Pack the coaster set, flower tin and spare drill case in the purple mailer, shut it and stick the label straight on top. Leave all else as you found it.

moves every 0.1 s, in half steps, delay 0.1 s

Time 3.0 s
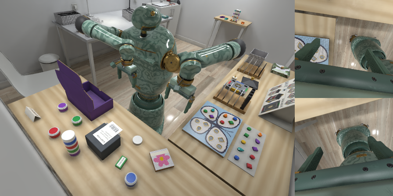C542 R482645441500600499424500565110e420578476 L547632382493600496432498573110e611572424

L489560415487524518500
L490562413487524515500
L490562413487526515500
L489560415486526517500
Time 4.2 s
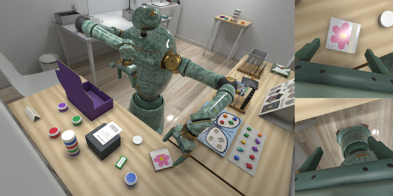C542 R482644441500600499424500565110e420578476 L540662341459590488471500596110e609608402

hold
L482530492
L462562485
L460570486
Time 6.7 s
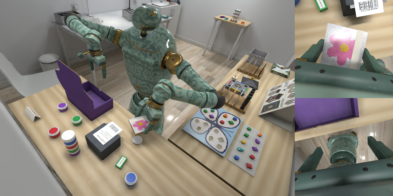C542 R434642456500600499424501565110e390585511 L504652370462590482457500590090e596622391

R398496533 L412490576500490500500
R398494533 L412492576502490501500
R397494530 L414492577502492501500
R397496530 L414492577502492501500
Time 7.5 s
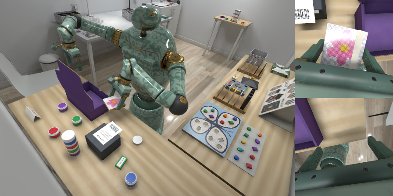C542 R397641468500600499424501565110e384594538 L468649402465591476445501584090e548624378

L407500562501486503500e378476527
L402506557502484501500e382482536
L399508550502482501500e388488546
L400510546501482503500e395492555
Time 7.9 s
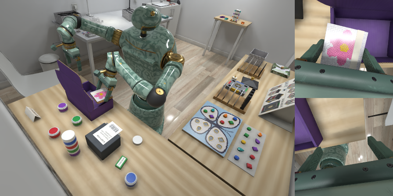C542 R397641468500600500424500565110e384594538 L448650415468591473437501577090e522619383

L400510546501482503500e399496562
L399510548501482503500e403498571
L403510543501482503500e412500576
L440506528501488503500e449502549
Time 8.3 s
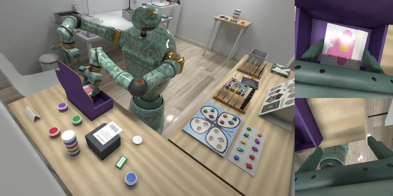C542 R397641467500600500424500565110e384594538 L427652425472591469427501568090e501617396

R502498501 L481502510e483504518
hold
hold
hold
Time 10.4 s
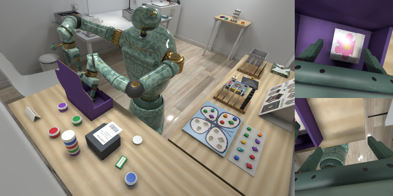C542 R397641468500600499424500565110e384594538 L425660423472590468424500565097e497624401

L581450443
L583460437501496498500e579474447
L581470431501494498500e584486451
L579484423501490498500e584494459
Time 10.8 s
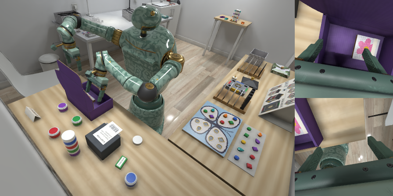C542 R397641468500600499424500565110e384594538 L441651411472590468423499564097e512616388

L576494417498488499503e588502463
L575498414500486500500e589506470
L576500412501484498500e590510476
L574500411501484498500e586510483
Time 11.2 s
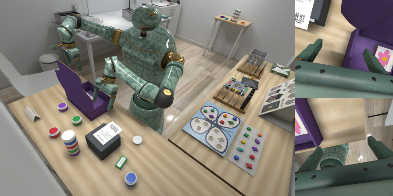C542 R397641468500600499424500565110e384594538 L457649393475590466418499557100e530617380

L573500413498486499500e585510489
L573500413498486499500e582510494
L573500413498484499503e577510498
L572500415500484500500
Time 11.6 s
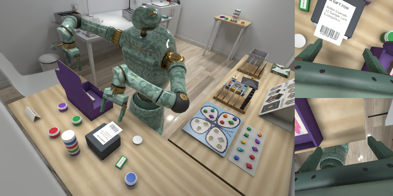C542 R397641468500600499424500565110e384594539 L471650375479591463413500549101e548619377

L572500415500486500500
L572500415500486500500
L575502414500486500500
L572502415498488499500
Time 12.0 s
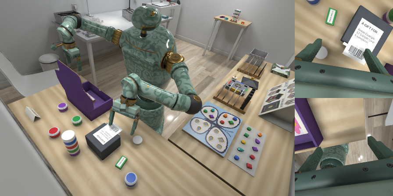C542 R397641468500600499424500565110e384594538 L486650356483591461408499539103e563621378

L570506416498490499500
L569510413498492499500
L569514413500494500500
L566518414500496500500
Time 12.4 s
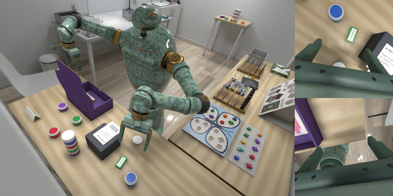C542 R397641468500600499424500565110e384594539 L501652338486591460406500533103e574622381

L565520415
L565520415
L563520414
L563520414497498501500
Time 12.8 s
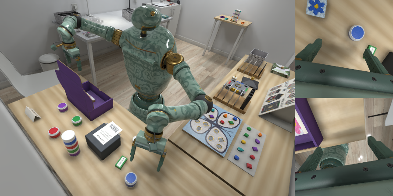C542 R397641468500600499424500565110e384594538 L514656319487591460405500532103e578623382

L563522414
L563522414500498500500
L558518420500498500500
L536510449
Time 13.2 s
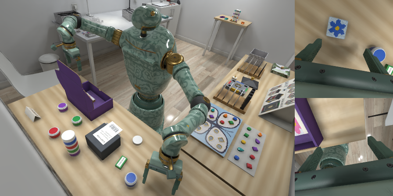C542 R397641468500600499424500565110e384594539 L528661301487591461405500531103e576625382

hold
L498498499
hold
L497504498500500500480
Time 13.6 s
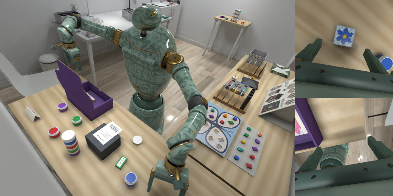C542 R397641468500600499424500565110e384594538 L531662296487591460405500530103e572625381

L494530483
L490556469500500500490
L489562468
L492548477
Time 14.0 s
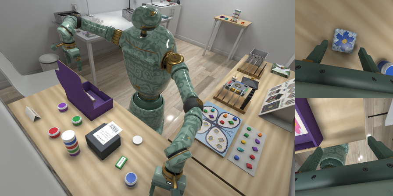C542 R397641468500600499424500565110e384594538 L529670292487591460405500530076e567626380

L497526489
hold
L500502500498500499478
hold
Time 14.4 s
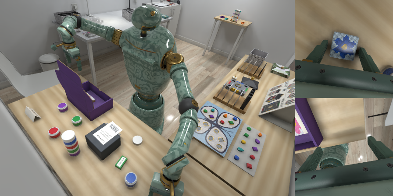C542 R397641468500600499424500565110e384594538 L528674290487591460405500530062e562628379

L500502500500500500494
hold
hold
hold
L493468512
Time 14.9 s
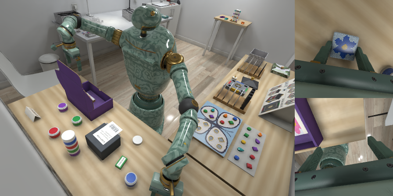C542 R397641468500600499424500565110e384594538 L528674290487591460405500531057e562628379

L483436529500504500500
L469430558499508502500
L456448583500512500500
L451462596500514500500
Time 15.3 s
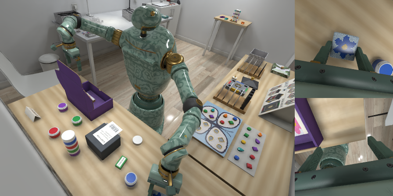C542 R397641468500600499424500565110e384594538 L525665296486590459406500533057e568626380

L449464600502514501500
L450464598502514501500
L448464597503514499500e520482505
L448466597503514499500
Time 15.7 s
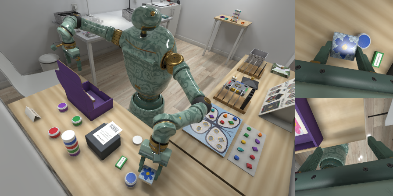C542 R397641468500600500424500565110e384594538 L515657316482590460409501542057e578626383

L448466597502514501500
L444470597502514501500
L440476595502510501500
L435484596503508499500
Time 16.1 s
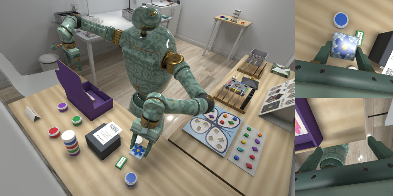C542 R397641468500600500424500565110e384594538 L504651336478590463414500550057e580623383

L432490594
L430494593500504500500
L431496592500504500500
L431498592500506500500
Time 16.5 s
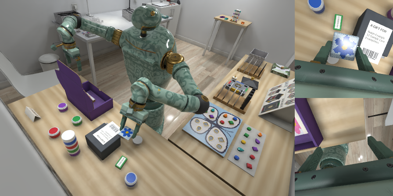C542 R397641468500600500424500565110e384594538 L490649355477590464416500554057e572622380

L431496592
L431496592502504501500
L431496592502504501500
L432496590500504500500
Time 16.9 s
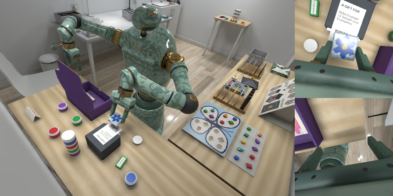C542 R397641468500600500424500565110e384594538 L476648375476590465417500556057e557619377

L432496590500504500500e407482504
L429498586500506500500e406486510
L425500581502506501500e404488518
L417504568502506501500e404496526
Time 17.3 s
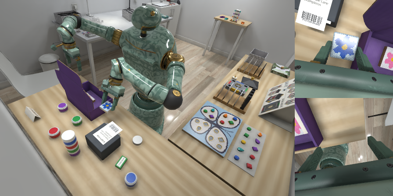C542 R397641468500600500424500565110e384594538 L462648393476591465419501559057e537615378

L409510554499508502500e408510532
L399516539499510502500e411522538
L402518529501510503500e419528541
L438512515e452522528
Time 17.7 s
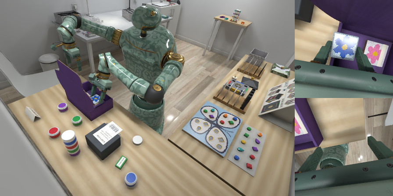C542 R397641468499600499424500565110e384594538 L443650405474591467422501563057e517616385

L477504503499504502500e485512510
hold
L503498499500500500500
hold
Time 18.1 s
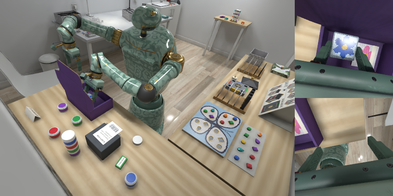C542 R397641468499600499424500565110e384594538 L435652407472590467424500565057e510618389

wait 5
L502498501
hold
hold
L504534505500502500500
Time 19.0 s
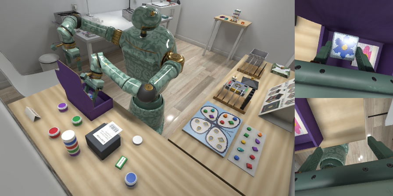C542 R397641468500600499424500565110e384594538 L435652407473591468424500565057e511618389

L508570507
L506588506500502500500
L503582502e511568509
L502564501
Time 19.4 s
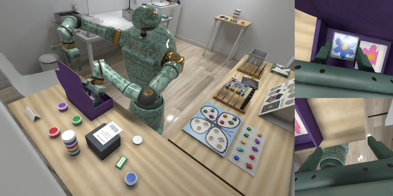C542 R397641467500600499424500565110e384594538 L436664408472591468425500566057e512626389

L502542501499500502510
L501520503499500502508
hold
hold
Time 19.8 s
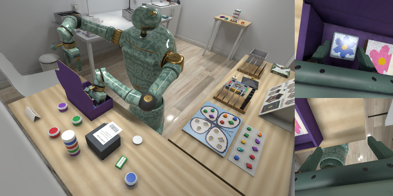C542 R397641468500600499424500565110e384594538 L436673408472590468425500566066e514635391

hold
hold
L502454501501502498500
L504408505501504498500
L515390513501514498500
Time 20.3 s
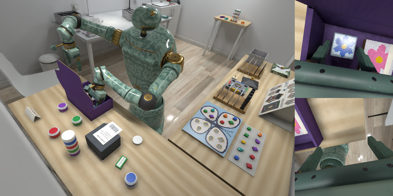C542 R397641467500600500424500565110e384594538 L436668408472591469425500567065e513633390

L529402517500524496503
L542428492501532494500
L550456462502536492505e558496471
L560482433503538490500e575526470
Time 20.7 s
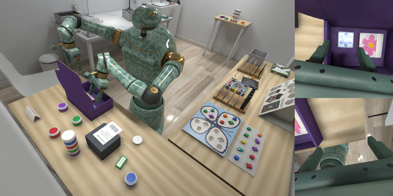C542 R397641468500600499424500565110e384594538 L442650408469592474439502579073e516619386

L561496418501538491505e584536475
L564500410501538491500e585534480
L564500410502538492505e580528486
L564502410502538492500e572524491
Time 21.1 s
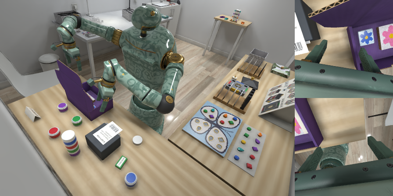C542 R397641468500600499424500565110e384594538 L455649391469594484463504593083e533625380

L564502410501538491504e563518495
L564500410501538491500e554512499
L563500412500538493505e544508500
L563500412500538493500e535504499
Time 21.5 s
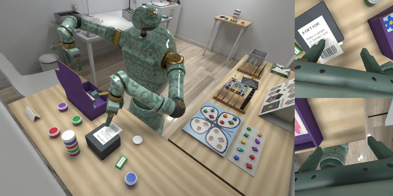C542 R397641468500600499424500565110e384594539 L468649372471596493490504599092e547630379

L565502411501538491505e526500499
L565500411501538491500e516494500
L563502412500536493503e505492499
L556512415500536493500e491496499
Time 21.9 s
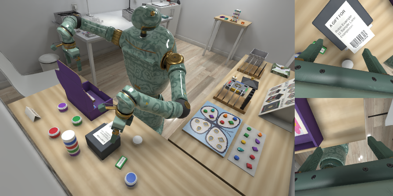C542 R397641468500600499424500565110e384594539 L481649352476597501518503598100e552630379

L549528415500538493500
L535548419500538493500
L525560429500536493500
L511544460500524493500
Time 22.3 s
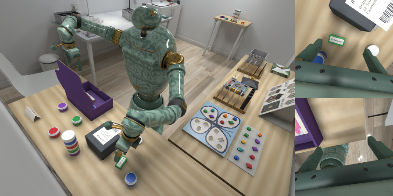C542 R397641468500600499424500565110e384594538 L490657335482598509544500590100e548629379

L504516486
hold
hold
L499500502
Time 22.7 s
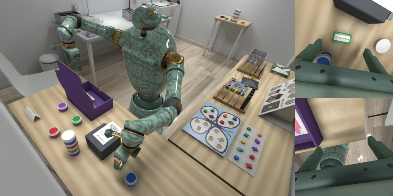C542 R397641468500600499424500565110e384594538 L491661331485598509550499586100e542630379

hold
L496516502500498500478
L488550500500496500500
L484568500500496500487
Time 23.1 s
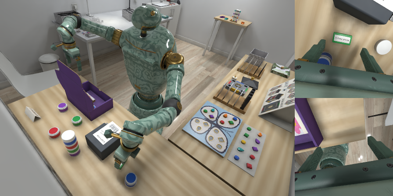C542 R397641468500600499424500565110e384594538 L491663331485598509549500587079e542631380

L486562504
L495538504
L498514503
hold
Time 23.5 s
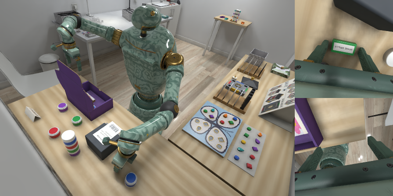C542 R397641468500600499424500565110e384594538 L488674331485598509548499588073e541637382

hold
L500498500499500502477
hold
hold
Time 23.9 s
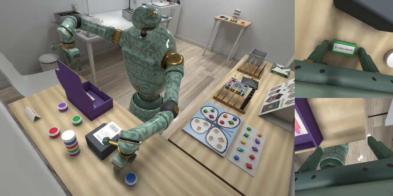C542 R397641468500600499424500565110e384594538 L488674331484598509548500588073e541637382

hold
hold
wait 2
L501498503500500500494
hold
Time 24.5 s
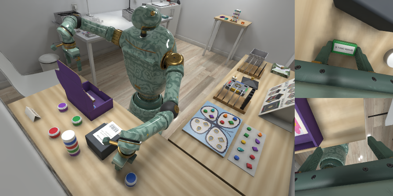C542 R397641468500600499424500565110e384594538 L488674331484598509548500588055e541637382

hold
hold
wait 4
L500456512500494500500
L500412523498486499500
